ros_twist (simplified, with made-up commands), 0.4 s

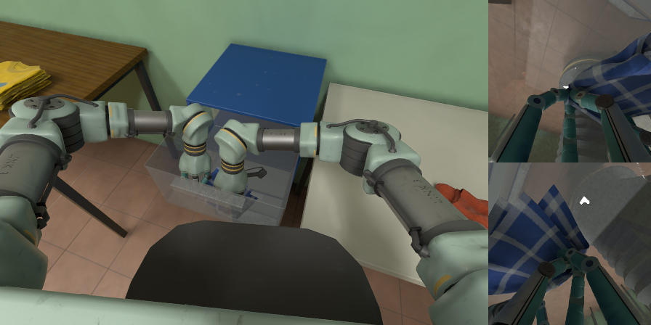R 389 77 697, -27 7 -96, -95 15 28, 10, tips 0 6 144, 4 -15 143, 16 8 137. L 432 188 697, -31 8 -95, 63 -73 -27, 1, tips 0 8 146, 7 -5 146, -8 -4 145. Base. Camera 100 8 1308, 60 5 -80, 9 -100 0

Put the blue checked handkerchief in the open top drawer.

right_twist: {linear: {x: 0.000, y: 0.000, z: 0.000}, angular: {x: 0.00, y: 0.00, z: 0.00}}
right_gripper: {position: 0.025}
right_thumb: {thumb_x: 0.000, thumb_y: -0.048, thumb_z: 0.036}
right_index: {index_x: 0.041, index_y: 0.016, index_z: 0.044}
right_middle: {middle_x: -0.038, middle_y: 0.030, middle_z: 0.041}
left_twist: {linear: {x: 0.000, y: 0.000, z: 0.000}, angular: {x: 0.00, y: 0.00, z: 0.00}}
left_gripper: {position: 0.016}
left_thumb: {thumb_x: 0.000, thumb_y: 0.035, thumb_z: 0.022}
left_index: {index_x: 0.033, index_y: -0.019, index_z: 0.032}
left_middle: {middle_x: -0.032, middle_y: -0.018, middle_z: 0.030}
cmd_vel: {linear: {x: 0.000, y: 0.000}, angular: {z: 0.000}}
